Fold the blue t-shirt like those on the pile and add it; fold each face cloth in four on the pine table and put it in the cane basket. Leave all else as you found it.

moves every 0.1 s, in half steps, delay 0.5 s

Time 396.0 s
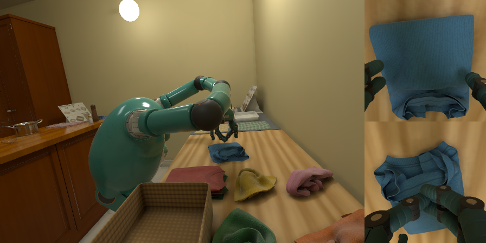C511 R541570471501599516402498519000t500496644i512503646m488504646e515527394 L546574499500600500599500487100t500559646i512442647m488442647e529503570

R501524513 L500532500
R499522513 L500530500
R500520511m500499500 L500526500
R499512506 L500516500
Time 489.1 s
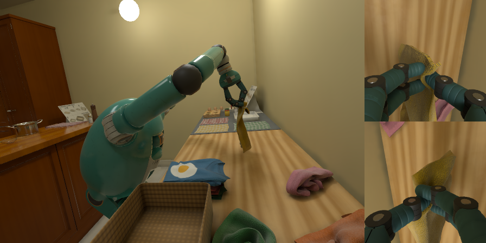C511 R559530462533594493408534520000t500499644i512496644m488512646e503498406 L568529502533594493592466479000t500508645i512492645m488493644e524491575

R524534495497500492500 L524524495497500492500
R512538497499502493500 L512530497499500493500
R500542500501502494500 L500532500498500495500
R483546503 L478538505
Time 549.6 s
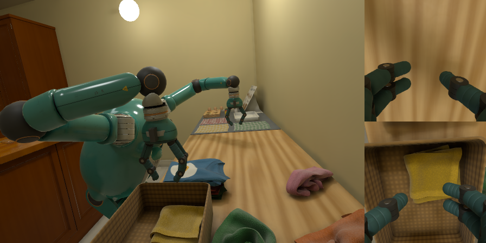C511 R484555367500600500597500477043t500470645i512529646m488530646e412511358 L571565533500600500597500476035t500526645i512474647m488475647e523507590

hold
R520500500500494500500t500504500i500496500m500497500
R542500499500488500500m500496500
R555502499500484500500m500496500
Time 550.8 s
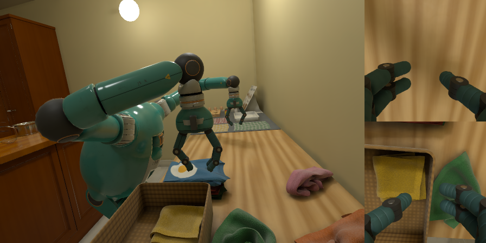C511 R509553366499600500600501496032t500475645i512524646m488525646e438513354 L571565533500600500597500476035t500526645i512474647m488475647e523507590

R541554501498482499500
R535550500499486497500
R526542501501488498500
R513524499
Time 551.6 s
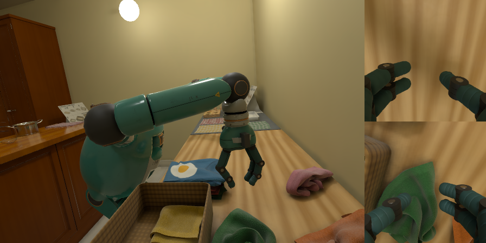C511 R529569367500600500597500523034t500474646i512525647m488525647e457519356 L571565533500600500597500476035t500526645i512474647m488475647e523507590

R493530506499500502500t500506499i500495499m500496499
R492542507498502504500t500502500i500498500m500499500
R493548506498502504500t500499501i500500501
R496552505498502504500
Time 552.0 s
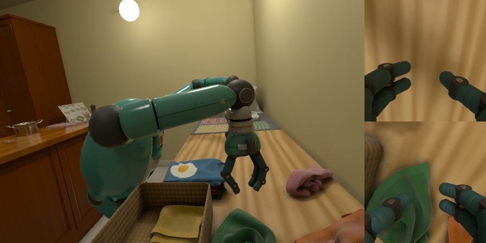C511 R531571367500600500597500525034t500474646i512525647m488525647e457519356 L571565533500600500597500476035t500526645i512474647m488475647e523507590

R497550501t500498500i500501500
R500544500
R500536500
R500520500
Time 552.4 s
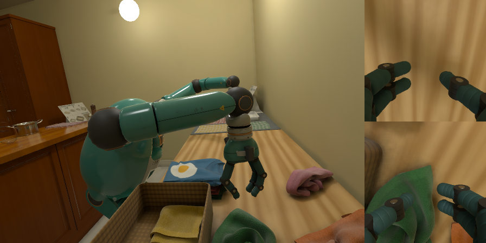C511 R529578368498600500597502524028t500478645i512522646m488523646e457521355 L571565533500600500597500476035t500526645i512474647m488475647e523507590

hold
hold
hold
R500502500
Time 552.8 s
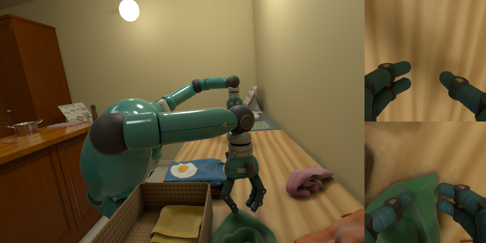C511 R529588368497600499597503524031t500475645i512523647m488523646e457524355 L571565533500600500597500476035t500526645i512474647m488475647e523507590

R500504500
R500506500
R500506500
R500506500
R500506500
R500506500
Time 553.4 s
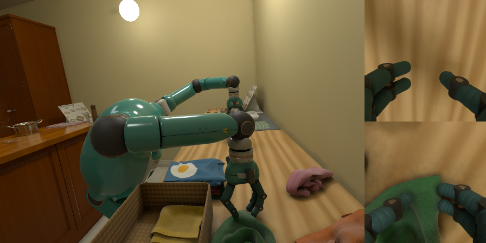C511 R529590368497600499597503524031t500475645i512523647m488523646e457525355 L571565533500600500597500476035t500526645i512474647m488475647e523507590

R500506500
R500506500
hold
hold
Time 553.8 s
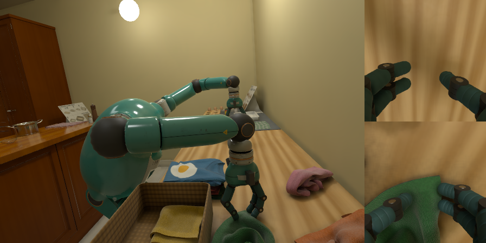C511 R529591368497600499597503524031t500475645i512523647m488523646e458525355 L571565533500600500597500476035t500526645i512474647m488475647e523507590

Rt500505500i500496500m500496500
hold
Ri500496500m500496500
Rt500505500i500496500m500496500
R500506500i500496500m500496500
Rt500504500i500496500m500496500
Rt500504500i500496500m500496500
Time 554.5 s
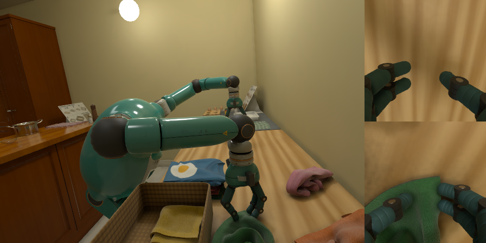C511 R529592368497600499597503524028t500477645i512522646m488522646e458525355 L571565533500600500597500476035t500526645i512474647m488475647e523507590

Rt500504500i500496500m500496500
Rt500504500m500496500
Rt500504500i500496500m500496500
Rt500504500m500496500
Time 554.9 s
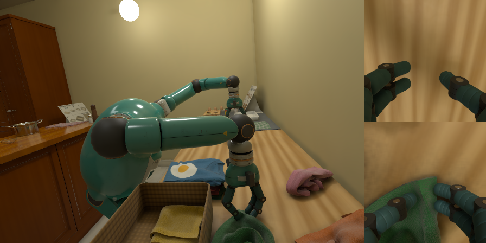C511 R529592368497600499597503524018t500481645i512517646m488517646e458525355 L571565533500600500597500476035t500526645i512474647m488475647e523507590

Rt500504500i500496500m500496500
Rt500504500i500496500m500496500
R500504500t500499500m500496500
Rt500499500i500496500m500495500
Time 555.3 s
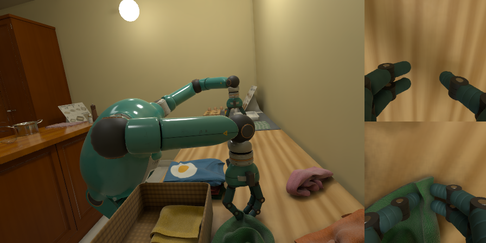C511 R529592368497600499597503524011t500485645i512513646m488513646e458525355 L571565533500600500597500476035t500526645i512474647m488475647e523507590

R500506500i500496500m500495500
Ri500495500m500495500
Ri500495500m500494500
Ri500495500m500494499
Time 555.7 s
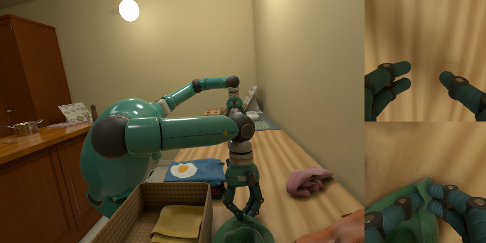C511 R529592368497600499597503524004t500487645i512509646m488508647e458525355 L571565533500600500597500476035t500526645i512474647m488475647e523507590

Ri500494500
Rt500507498i500495498m500494497
R498506499499500502500t500513495i500491495m500490495
Rt500518492i500488493m500486493
hold
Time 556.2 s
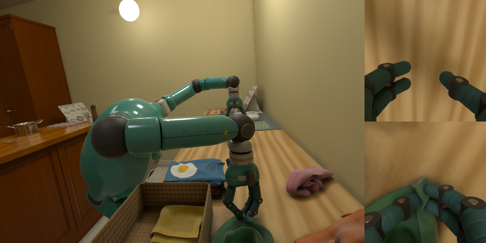C511 R529592368497600499597503524002t500486646i512505647m488505648e458525355 L571565533500600500597500476035t500526645i512474647m488475647e523507590

R499506497
hold
hold
hold
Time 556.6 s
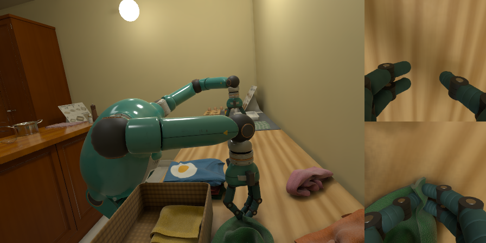C511 R529592368497600499597503524000t500487645i512503647m488503647e458525355 L571565533500600500597500476035t500526645i512474647m488475647e523507590

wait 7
R498506499
hold
hold
R503480493500494496500 L499496497496500500500t500508500i500493500m500492500
R509452484500488491500 L497492497493500501500
R512434483499486488500 L497492497491500500500
R511432485499484488500 L497492497491500500500i500497500
R510432487499480488500 L497492497491500500500m500499500
R511434490496478489500 L496492494491502500500
R513432491493474490500 L495492496491502500500
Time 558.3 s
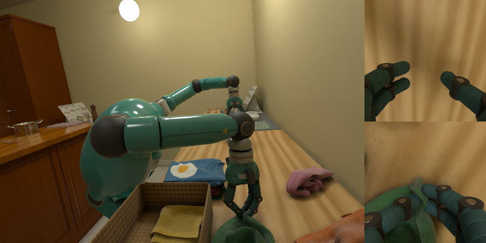C511 R530587367500600499596500528000t500487645i512503647m488503647e456524355 L570564532500600497597500476045t500532646i512470647m488470647e523507591

R511432490493472492500 L497490497491500500500
R510434492493470490500 L497490497491500500500
R512432492492470490500 L498492495491500500500
R510434492492470490500e500480504 L497492497489500500500
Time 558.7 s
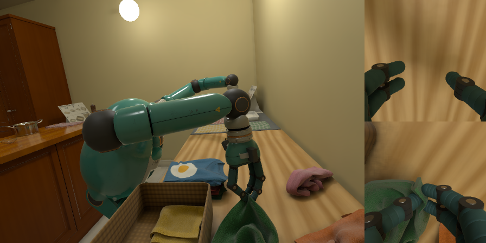C511 R532572364509600498591493542000t500487645i512503647m488503647e454520355 L570562531500600490597498476050t500534645i512467647m488467647e521508593

R510434493492468490500 L497492497488500501500
R504434495489468491500 L495490496490502502500
R503436499489466491500 L496490494491502500500
R504436506488466492500 L496490494489500500500
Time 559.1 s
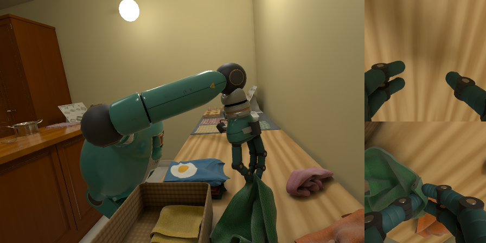C511 R535557362517598495578490561000t500488645i512504647m488503647e454517355 L569560530500599484597496476050t500534645i512467647m488467647e520508595

R503434512486468492500 L495490496489500500500
R506434520485468493500 L497490497489500500500
R508432526484466493500 L496490494489502500500
R510436531484466493500 L496492494490502502500
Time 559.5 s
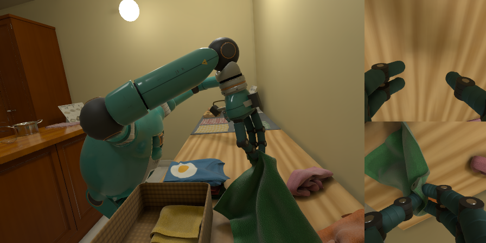C511 R537540361526596493557490582000t500488645i512504647m488503647e454514356 L568558528499597475597495475050t500534645i512467647m488467647e518508597

R513438534484466493500 L495492496490500502500
R515444540485466493500e524478515 L497490497489500500500
R514448541485466493500 L497490497489502500500
R514456541484466493500 L496490494488502501500
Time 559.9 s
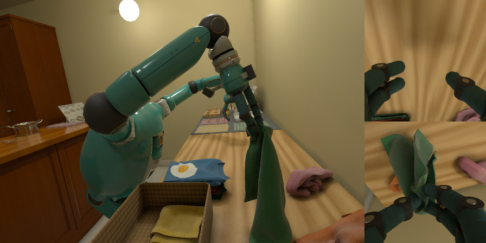C511 R539527365533594490537497593000t500488645i512504647m488503647e457511358 L567556527499595468597492475050t500534645i512467647m488467647e516509599

R515464544483466494500 L496490494488500501500
R515470550482466496500 L498490495491500500500
R514472557481466498500 L497492497491500500500
R514474561480468500500 L495492496489500500500
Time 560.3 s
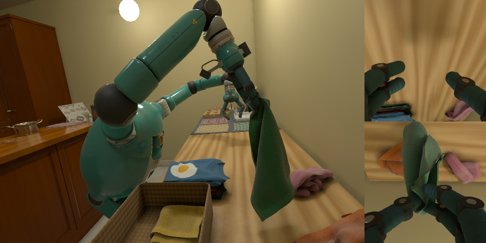C511 R542513374541590489509508599000t500488645i512504647m488503647e462507361 L566553526498592460596491475050t500534645i512467647m488467647e515509601

R512474567480468500500e523472526 L495490496489500500500
R511476573481468498500e519468526 L497490497491502500500
R511478577481468498500e524472529 L498490495491502500500
R513484578482470501500e532478532 L496492494488500501500
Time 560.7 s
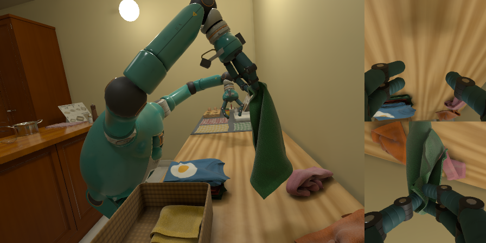C511 R545507384546588488486520597000t500488645i512504647m488503647e468504365 L566551525498589454596490476050t500534645i512467647m488467647e513510603

R511488577482470501500e533482534 L497494497491500500500
R511490577483470499500e531484534 L497492497491500500500
R510494575483470499500 L496490494491500500500
R508496574482470501500 L495490496491502500500
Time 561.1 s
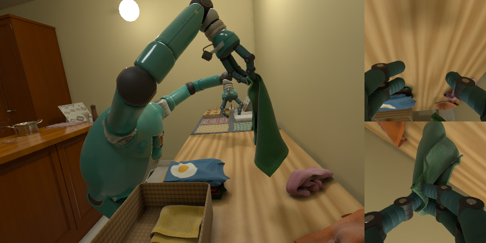C511 R548502400550586487464534587000t500488645i512504647m488503647e474498371 L565549523497585447596488476050t500534645i512467647m488467647e512510604

R509500572482472501500 L497492497491502500500
R510500570482474501500 L497492497489500500500
R510500570484474502500 L498492495489500500500
R507500571484474502500 L497492497491500500500
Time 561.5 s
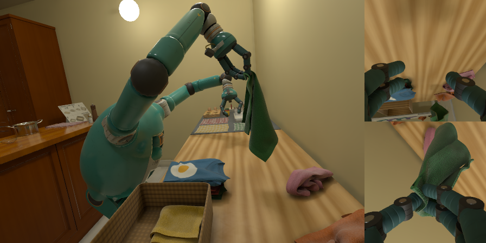C511 R551500417553584487446545571000t500488645i512504647m488503647e481494378 L564547522497581441596486477050t500534645i512467647m488467647e510511606

R506500570484474502500e523480547 L497492497493500501500
R506500570484476502500 L496494494491502500500
R505500568484476502500 L496494494491502500500
R505502566484478502500 L497494497493500501500
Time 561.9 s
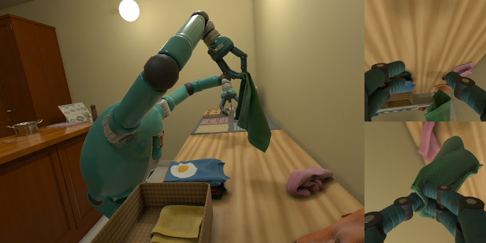C511 R553499433554583487432553551000t500488645i512504647m488503647e488491388 L564545521497576435596485477050t500534645i512467647m488467647e509511607

R506500560486480502500 L497492497493500501500
R503498537493488501500
hold
hold
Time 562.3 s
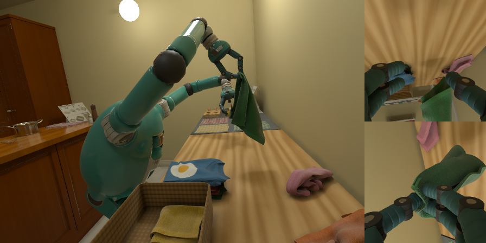C511 R554499448555582487423557530000t500488645i512504647m488503647e493488398 L563544520496572431596483477050t500534645i512467647m488467647e508512608

hold
hold
hold
hold
